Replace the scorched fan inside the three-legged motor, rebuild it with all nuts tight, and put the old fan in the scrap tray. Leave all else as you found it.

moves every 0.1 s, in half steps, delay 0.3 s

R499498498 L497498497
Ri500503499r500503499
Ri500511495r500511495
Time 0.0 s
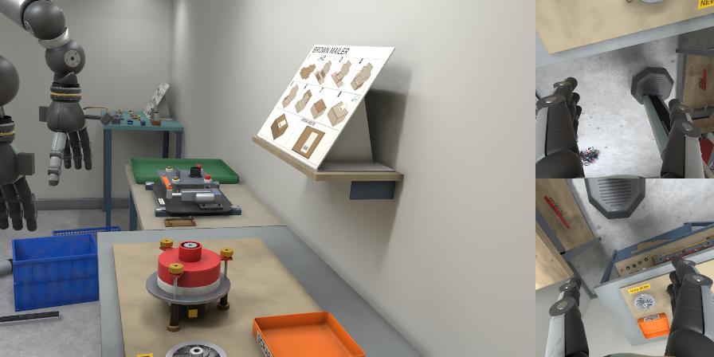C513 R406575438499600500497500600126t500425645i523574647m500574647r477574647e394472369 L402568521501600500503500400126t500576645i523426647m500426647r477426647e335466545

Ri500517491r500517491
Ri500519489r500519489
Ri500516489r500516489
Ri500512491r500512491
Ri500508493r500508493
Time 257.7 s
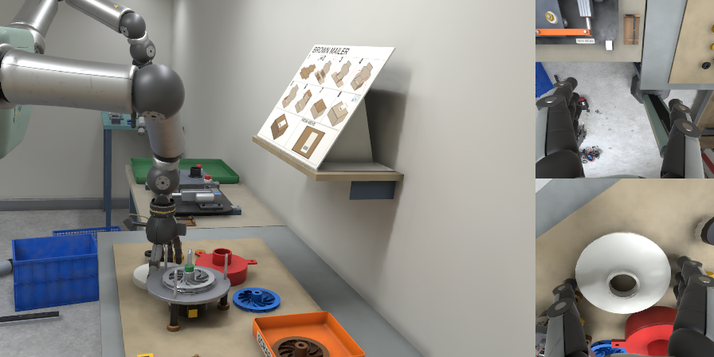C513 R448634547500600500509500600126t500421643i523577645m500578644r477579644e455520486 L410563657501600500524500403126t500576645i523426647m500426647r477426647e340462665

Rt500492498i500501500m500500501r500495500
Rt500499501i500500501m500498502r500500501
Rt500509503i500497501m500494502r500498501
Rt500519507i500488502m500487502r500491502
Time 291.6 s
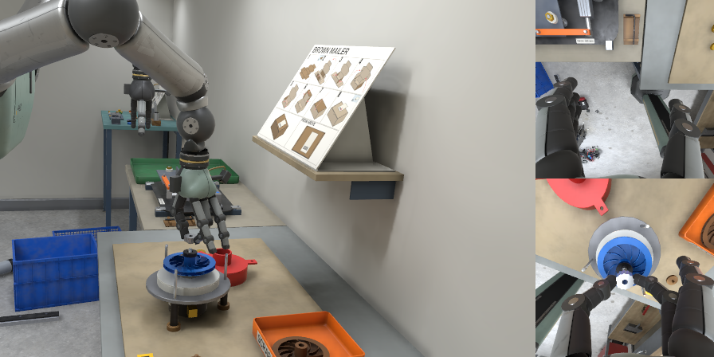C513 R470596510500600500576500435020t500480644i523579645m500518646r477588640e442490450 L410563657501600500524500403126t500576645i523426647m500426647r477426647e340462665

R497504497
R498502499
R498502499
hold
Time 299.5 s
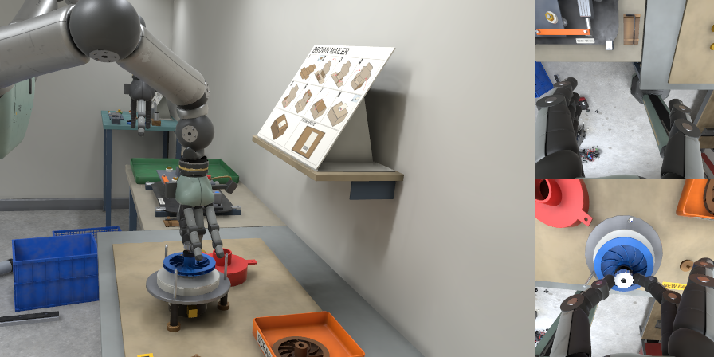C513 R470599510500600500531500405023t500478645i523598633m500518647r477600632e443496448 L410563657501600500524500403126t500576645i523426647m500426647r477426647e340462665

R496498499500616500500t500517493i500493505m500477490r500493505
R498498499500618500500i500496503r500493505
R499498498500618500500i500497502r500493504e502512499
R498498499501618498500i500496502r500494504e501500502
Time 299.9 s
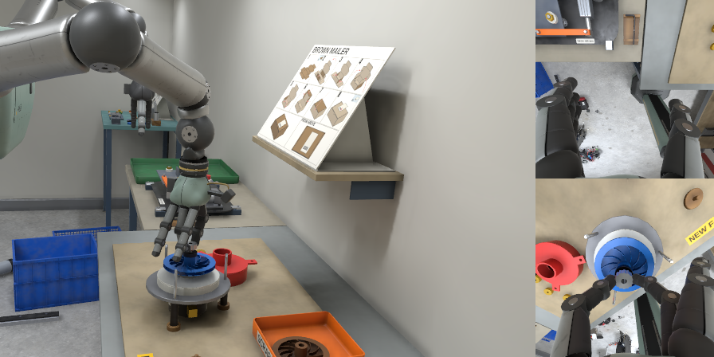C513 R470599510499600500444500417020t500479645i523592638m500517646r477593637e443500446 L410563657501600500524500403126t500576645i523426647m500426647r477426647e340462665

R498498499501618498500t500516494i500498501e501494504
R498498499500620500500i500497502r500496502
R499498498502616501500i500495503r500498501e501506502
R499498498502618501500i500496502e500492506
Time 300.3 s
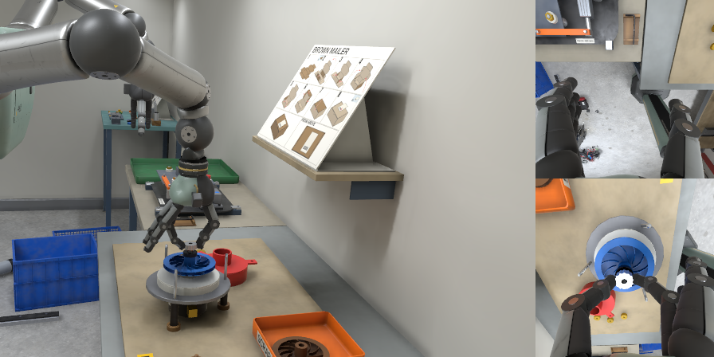C513 R470599510500600500400500492020t500480645i523588641m500517646r477586642e444500446 L410563657501600500524500403126t500576645i523426647m500426647r477426647e340462665

R499498498500620500500i500498501r500498501
R501498498500618500500i500499501e503506503
R501498498500620500500i500498501e502504501
R499498498501618498500i500499500m500477490e500492506
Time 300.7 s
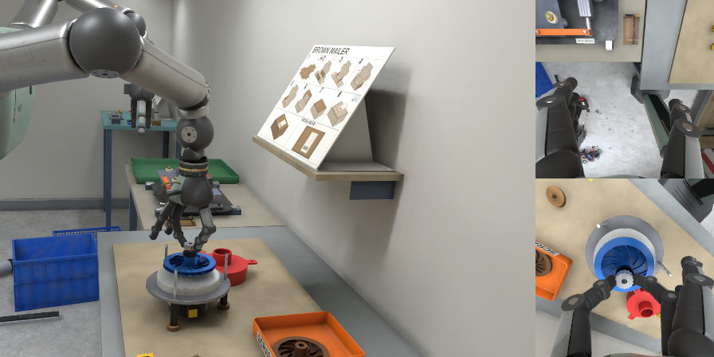C513 R470599510499600500430500572020t500480645i523584643m500517646r477583643e444501446 L410563657501600500524500403126t500576645i523426647m500426647r477426647e340462665

R499498498501618498500i500501499r500499500
R501498498500620500500i500499500e502508499
R501498498502618501500i500497501r500498500e501494504
R499498498500618500500r500497501e501490504
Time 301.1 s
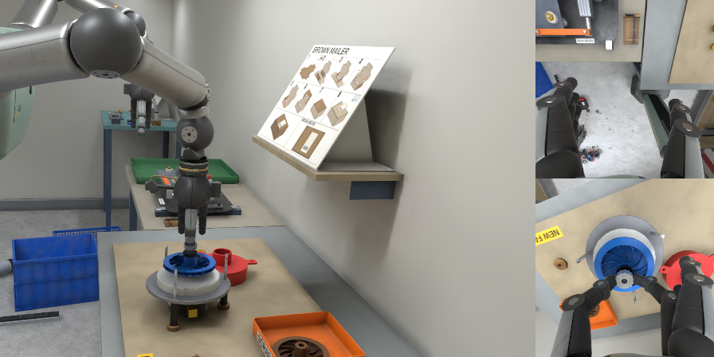C513 R470599510500600500524500597020t500480645i523583643m500517646r477581644e444501446 L410563657501600500524500403126t500576645i523426647m500426647r477426647e340462665

R499498498500610500500i500497501
R501498498500568500500
R499498498500526500500
R499498498
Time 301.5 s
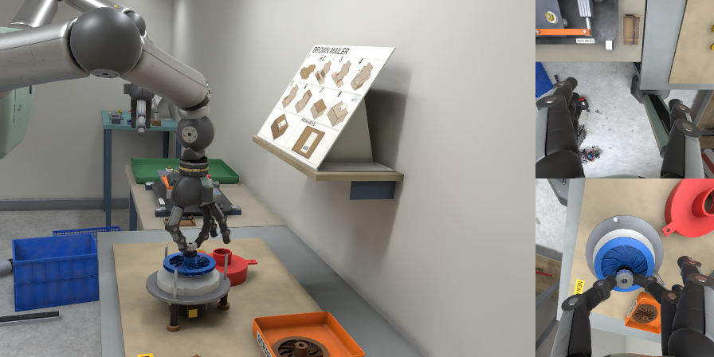C513 R470599510499600500584500555020t500480645i523579644m500517646r477579645e444501447 L410563657501600500524500403126t500576645i523426647m500426647r477426647e340462665

hold
Rt500512496m500482493
R499498498500494500500t500504499m500494498
R499498498501490498500t500499500m500501500
R499498498500480500500
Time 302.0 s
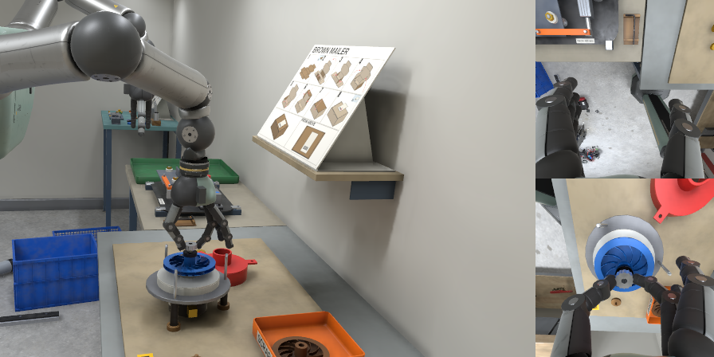C513 R471599510499600500590501545020t500480645i523578645m500517646r477578645e444502446 L410563657501600500524500403126t500576645i523426647m500426647r477426647e340462665

R499498498500462500500m500501500e500490506
R498498499500430500500t500499500
R496498499500400500500t500498500m500502500
R496498499500386500500e500484508
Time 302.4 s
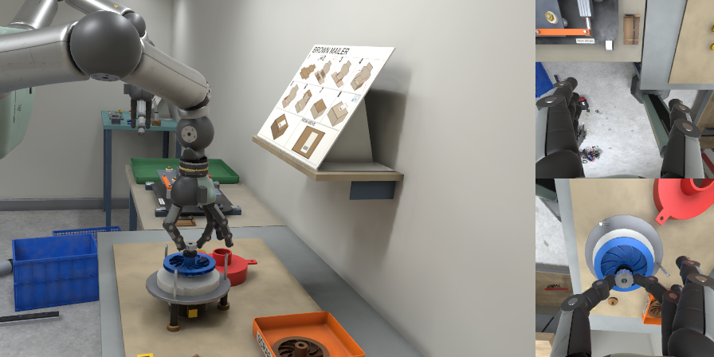C513 R471599510500600500583500555024t500478645i523578645m500519646r477578645e444501447 L410563657501600500524500403126t500576645i523426647m500426647r477426647e340462665

R496500499500384500500
R498498499500380500500
R496500499500382500500i500507497m500501500r500507497e499482510
R498498499500384500500i500514493r500514493
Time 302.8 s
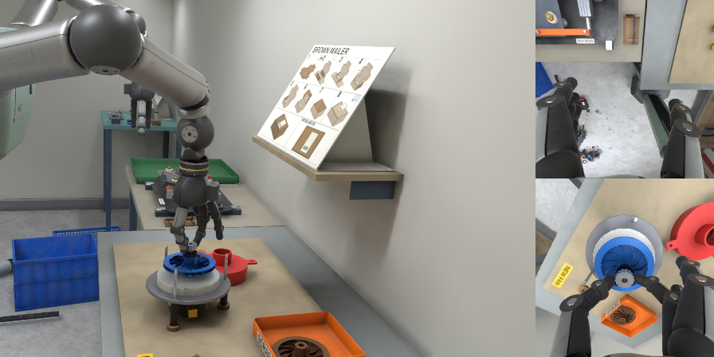C513 R471599510500600500524500597027t500476645i523578645m500521646r477578645e443498447 L410563657501600500524500403126t500576645i523426647m500426647r477426647e340462665

R497498497498382499500i500514492m500501500r500514492
R497498497500382500500i500512492m500501500r500513491
R497498497500382500500i500510493r500510492e501502502
R499500498500382500500i500509493r500509493
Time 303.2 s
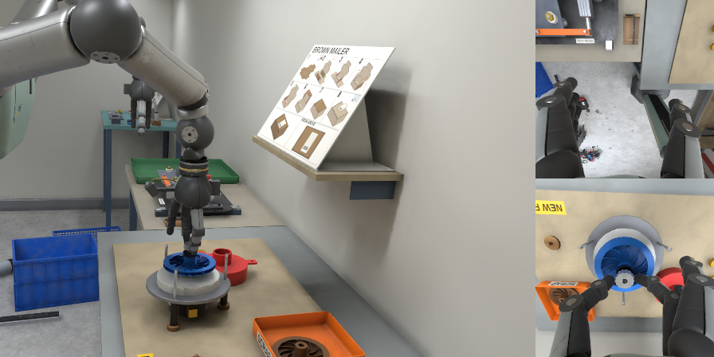C513 R470599510500600500431500573028t500476645i523590639m500522646r477590639e443494449 L410563657501600500524500403126t500576645i523426647m500426647r477426647e340462665

R499500498500384500500i500506495r500506495e501502502
R499498498500382500500
R496498499500382500500
R498498499501382498500r500501499e502506501
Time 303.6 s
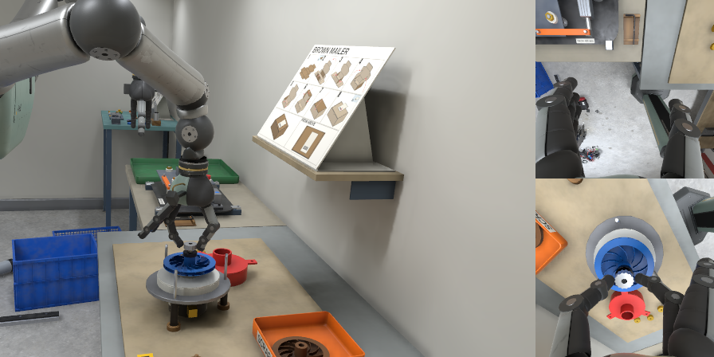C513 R470599510499600500400499504029t500476645i523600632m500523647r477600631e443494449 L410563657501600500524500403126t500576645i523426647m500426647r477426647e340462665

R499498498501382498500
R499500498500380500500
R499500498498382499500e503504503
R500498500500382500500
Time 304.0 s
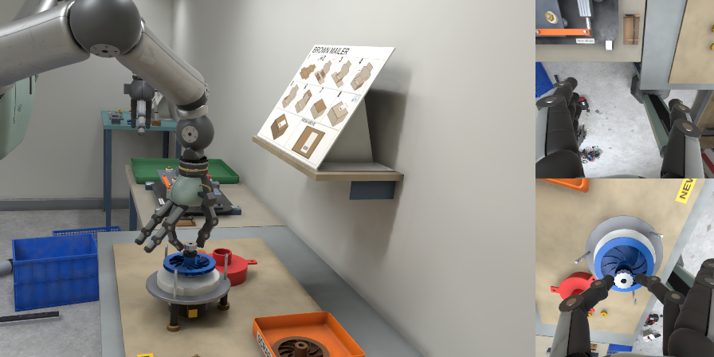C513 R470599510500600501443500418029t500476645i523602630m500523647r477602629e443494448 L410563657501600500524500403126t500576645i523426647m500426647r477426647e340462665

R498498499500384500500
R499498498500384500500e502504501
R498498499500392500500
R498500499500432500500
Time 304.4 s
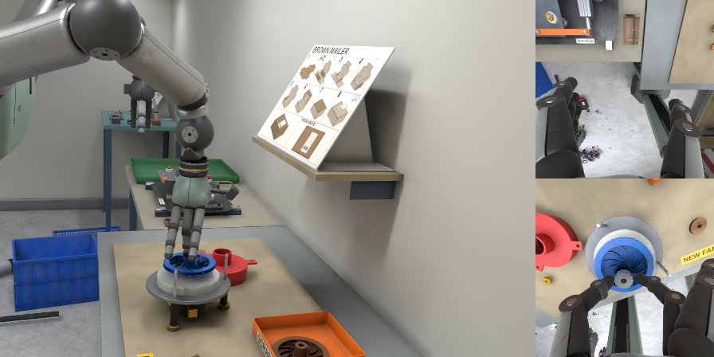C513 R471599510499600500517500401029t500476645i523602630m500523647r477602629e443493449 L410563657501600500524500403126t500576645i523426647m500426647r477426647e340462665

hold
hold
R499498498
Rt500503500m500498500
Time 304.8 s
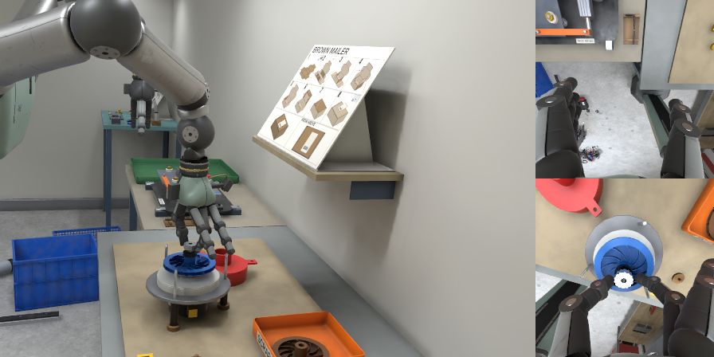C513 R470599510499600500572501431029t500476645i523602630m500523647r477602629e443493449 L410563657501600500524500403126t500576645i523426647m500426647r477426647e340462665

R499498498501504498500t500506500m500495500
R498498499501508498500
R498498499500516500500t500500499m500495500
R499498498500530500500t500504499m500496499
R499498498500566500500t500510496i500498502m500487495r500496503
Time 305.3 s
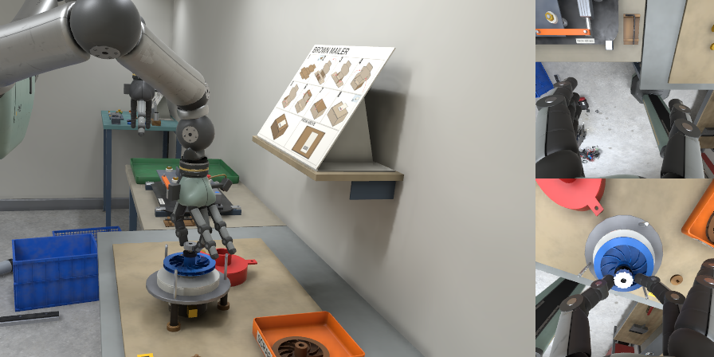C513 R470599510500600500571500429025t500477646i523602630m500520647r477602629e443494449 L410563657501600500524500403126t500576645i523426647m500426647r477426647e340462665

R497500497500600500500t500517494i500495504m500480491r500494505
R499498498502614501500t500518493i500492507m500478490r500494505
R499498498502620501500r500494505
R499498498500618500500i500494505r500494505
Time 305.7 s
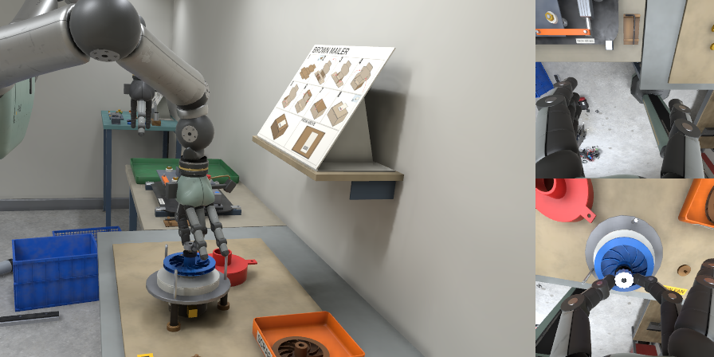C513 R470599510500600500530500405020t500479645i523600631m500517646r477599632e443496448 L410563657501600500524500403126t500576645i523426647m500426647r477426647e340462665

R499498498500616500500i500494505r500493505e504514501
R499498498500620500500r500493504
R499498498500618500500r500493504e502506501
R499498498500620500500i500497502r500493504e501494504
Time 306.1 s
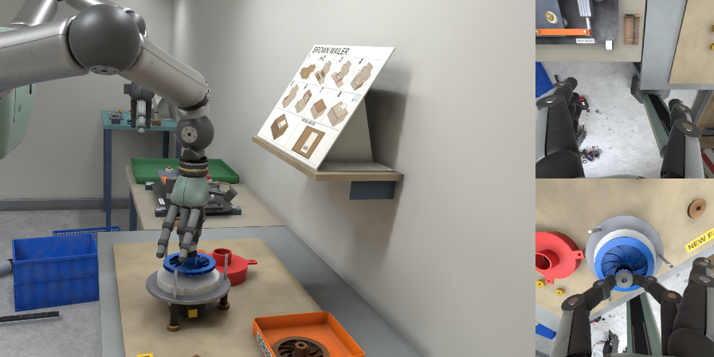C513 R470599510499600500445500417020t500480645i523592638m500517646r477592637e444500446 L410563657501600500524500403126t500576645i523426647m500426647r477426647e340462665

R499498498500618500500r500493504
R499498498500620500500r500493504e502504501
R499498498500620500500e501492504
R499498498500616500500e500490506
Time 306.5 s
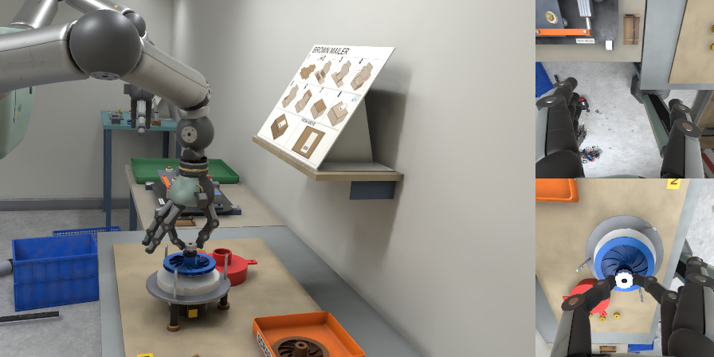C513 R470599510499600500402499480020t500480645i523589640m500517646r477585642e444501446 L410563657501600500524500403126t500576645i523426647m500426647r477426647e340462665

R499498498500618500500
R499498498500620500500e502510499
R499498498501620498500e501494504
R499498498501618498500
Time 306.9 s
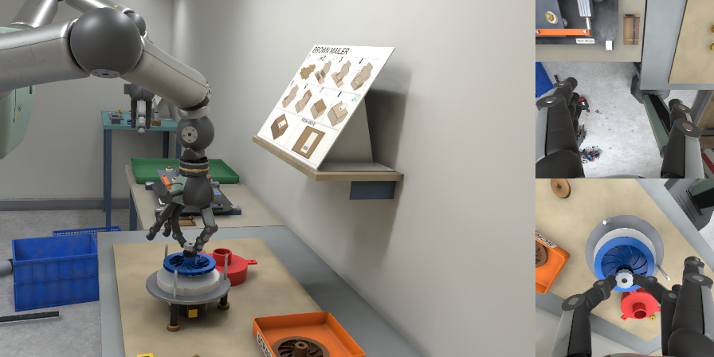C513 R470599510499600500423499563020t500480645i523587641m500518646r477579645e444501446 L410564657501600500524500403126t500576645i523426647m500426647r477426647e339463665

R499498498500618500500e502506501
R499498498502618501500e501494504
R499498498500620500500e501490504
R499498498500618500500
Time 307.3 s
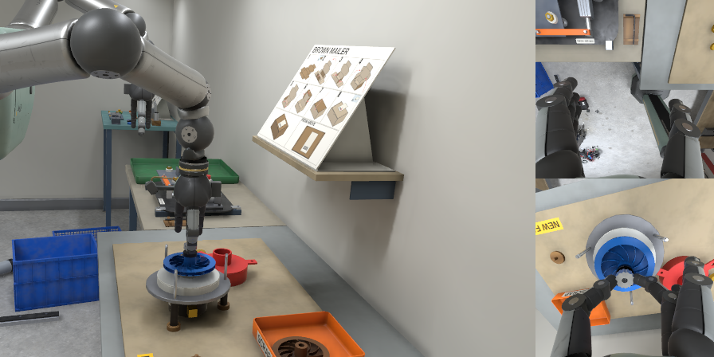C513 R471599510500600500512500599020t500480645i523587641m500518646r477579645e444502446 L410563657501600500524500403126t500576645i523426647m500426647r477426647e339462665

R499498498500610500500e502512499
R499498498502570501500
R499498498500526500500
hold
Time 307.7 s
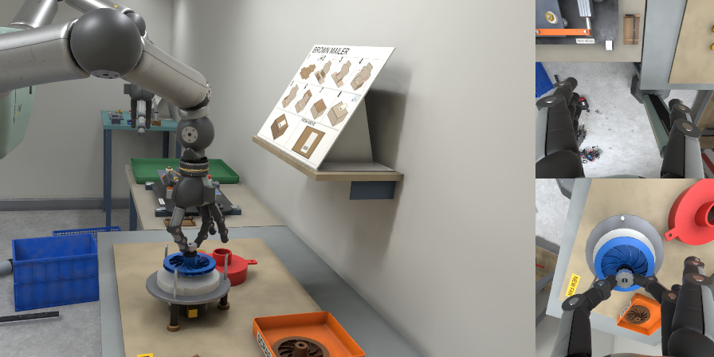C513 R470599510500600500578500563020t500480645i523587641m500518646r477579645e444502446 L410563657501600500524500403126t500576645i523426647m500426647r477426647e340462665

hold
R498498499501496498500t500512496m500482493
R498498499501490498500t500504499m500494498
R499498498500480500500t500499500m500501500
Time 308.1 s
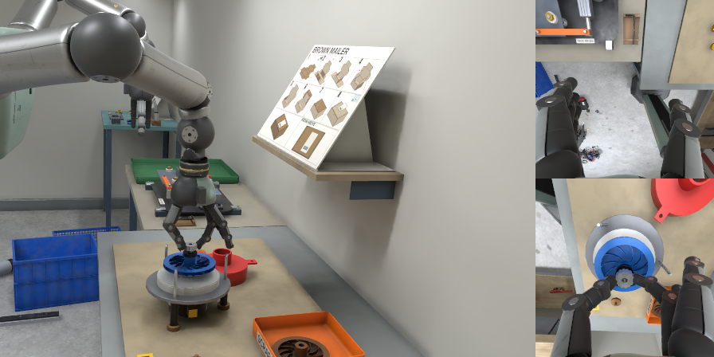C513 R470599510499600500589501545020t500480645i523587641m500518646r477579645e444502446 L410563657501600500524500403126t500576645i523426647m500426647r477426647e340462665

R499498498500464500500
R498498499500430500500t500499500e500488506
R498498499500398500500m500501500
R496498501499386502500t500498500m500502500
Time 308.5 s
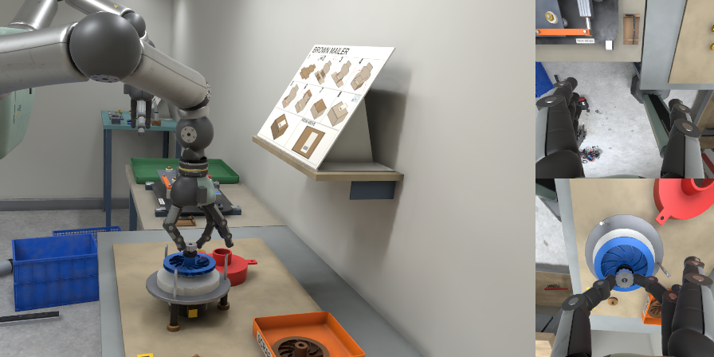C513 R471599510500600500581500559024t500478645i523587641m500520646r477579645e444502446 L410563657501600500524500403126t500576645i523426647m500426647r477426647e340462665

R496500499500382500500e501484513
R498500499500382500500t500498499
R496498499500382500500i500504497r500507496
R496498499500382500500t500499500i500508494r500514492e500486508
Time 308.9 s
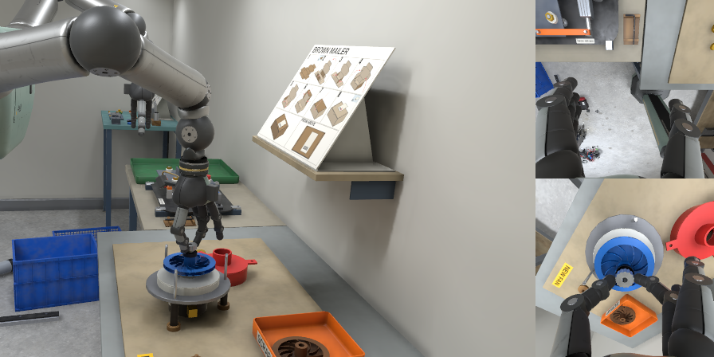C513 R470599510500600500513500599027t500477645i523587641m500521646r477579645e444498447 L410563657501600500524500403126t500576645i523426647m500426647r477426647e340462665

R497498497500382500500i500509494m500501500r500514492
R499498498498382499500i500510492r500513491e499480510
R499500498500380500500i500508493r500510492e501496504
R498498499500384500500i500506495r500508493
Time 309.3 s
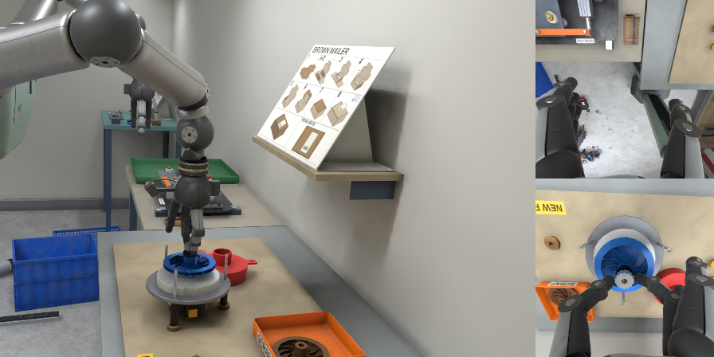C513 R470599510499600500440499580028t500476645i523592638m500522646r477588640e443495448 L410563657501600500524500403126t500576645i523426647m500426647r477426647e340462665

R497500497500384500500r500506495
R497498497501382498500e500500500
R499498498501384498500e502508501
R499498498500382500500
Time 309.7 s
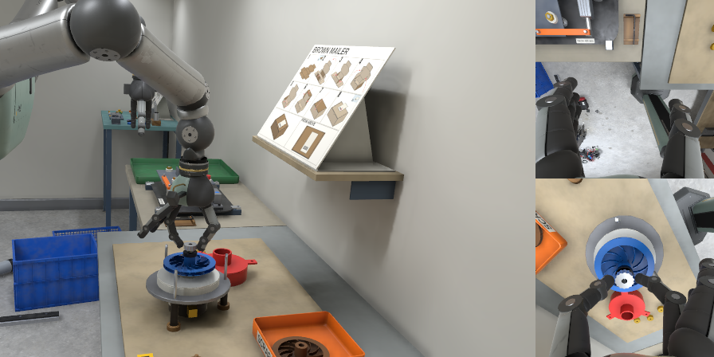C513 R470599510499600500400499503030t500475645i523602630m500523646r477600631e443493449 L410563657501600500524500403126t500576645i523426647m500426647r477426647e340462665

R499500498498382499500e503506503
R498498499498384499500
R499500498500382500500
R501498498500380500500e502502501
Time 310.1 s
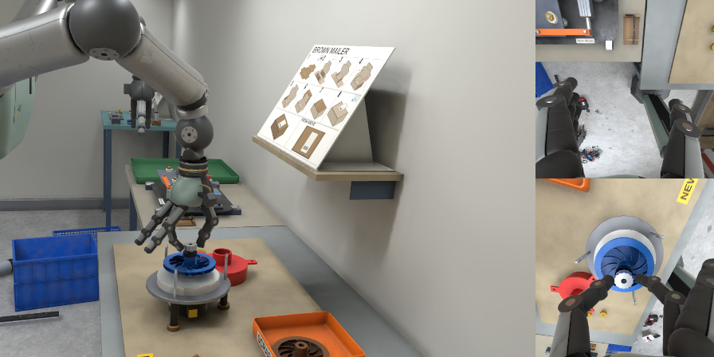C513 R470599510499600500434500425030t500475645i523602629m500523646r477603629e443494449 L410563657501600500524500403126t500576645i523426647m500426647r477426647e340462665

R499498498500384500500
R498498499500384500500
R498498499500390500500
R498498499500430500500
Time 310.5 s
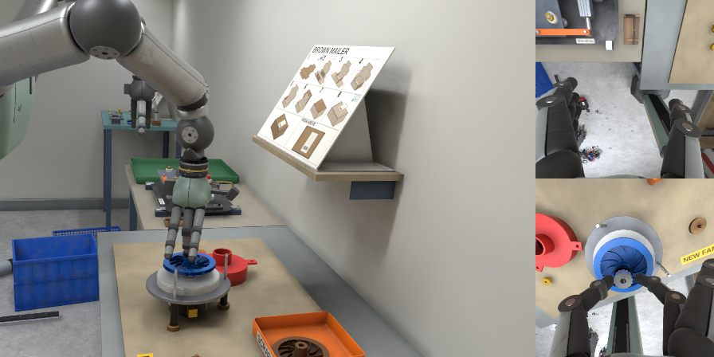C513 R470599510500600500517500401030t500475645i523602629m500523646r477603629e443494449 L410563657501600500524500403126t500576645i523426647m500426647r477426647e340462665

R498498499500476500500
hold
R499500498
hold
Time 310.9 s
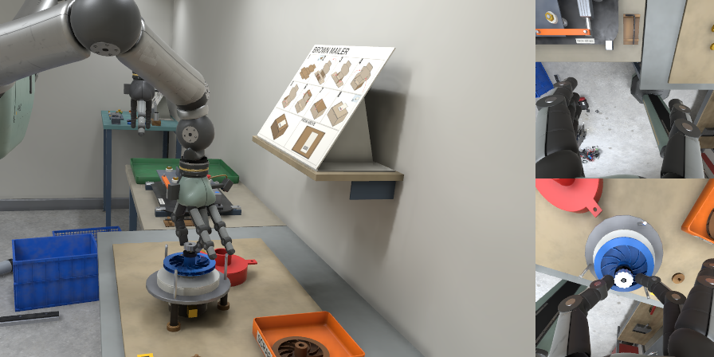C513 R470599510499600500572500431030t500475645i523602629m500523646r477603629e443492450 L410563657501600500524500403126t500576645i523426647m500426647r477426647e340462665

hold
R499498498500504500500t500503500m500497500
R499498498500510500500t500505500m500495500
R496498499501518498500t500505500
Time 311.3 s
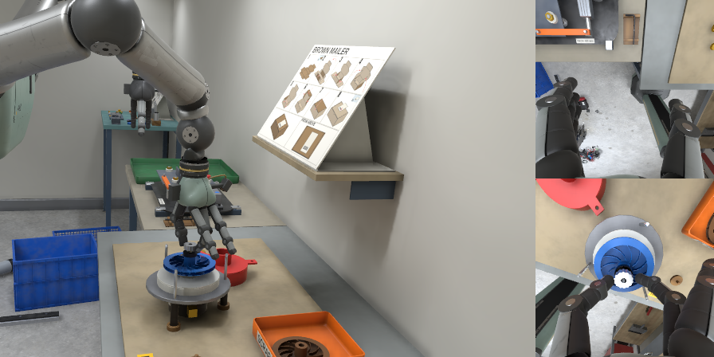C513 R471599510499600500572501431030t500475645i523602629m500523646r477603629e443492450 L410563657501600500524500403126t500576645i523426647m500426647r477426647e340462665

R496500499501530498500t500499500m500495500
R499500498500564500500t500503499m500497499
R501500498500598500500t500509497i500498502m500488496r500496503
R499500498502616501500t500516494i500495504m500480491r500494505e502516494
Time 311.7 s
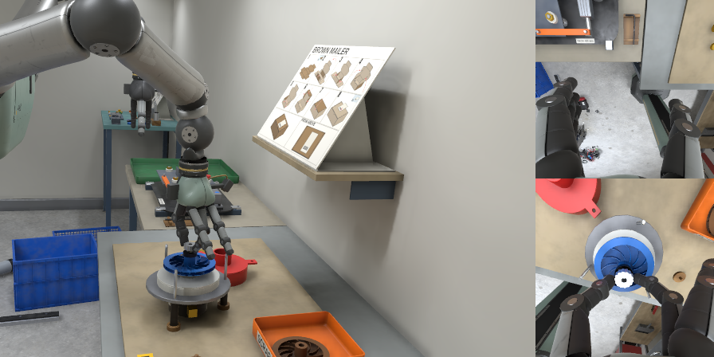C513 R470599510500600500562500421024t500478645i523602629m500519647r477603629e443493449 L410563657501600500524500403126t500576645i523426647m500426647r477426647e340462665

R497498497502620501500t500517493i500493506m500478490r500494505
R497498497500620500500t500517494i500494505r500494505
R499498498500618500500i500494505r500494505
R498498499500618500500i500493505r500493505e504512501
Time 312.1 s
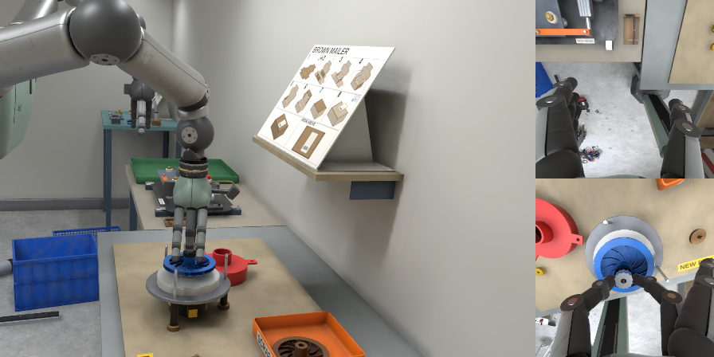C513 R470600510499600501486501401020t500479645i523598633m500516646r477598633e443497447 L410563657501600500524500403126t500576645i523426647m500426647r477426647e340462665

R499498498500618500500r500493504
R499498498500618500500r500494504
R499498498500618500500i500497502r500493504e502512499
R499498498501620498500i500496502r500493504e501494504
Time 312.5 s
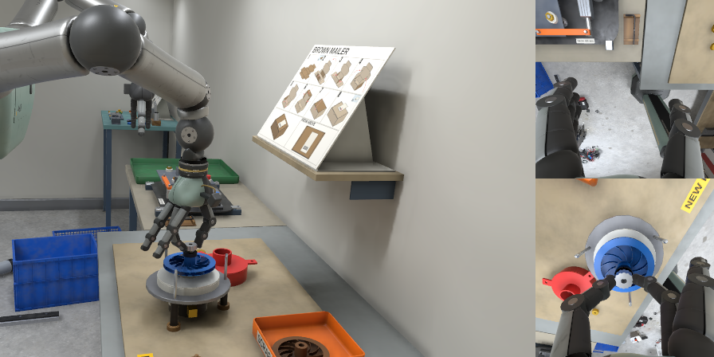C513 R470600510499600500414500449020t500479645i523590639m500517646r477590639e444500446 L410563657501600500524500403126t500576645i523426647m500426647r477426647e340462665

R499498498500618500500r500496502e501492504
R499498498500618500500i500497502r500497502
R499498498500618500500i500496502r500497501e501500502
R499498498500620500500e501492504
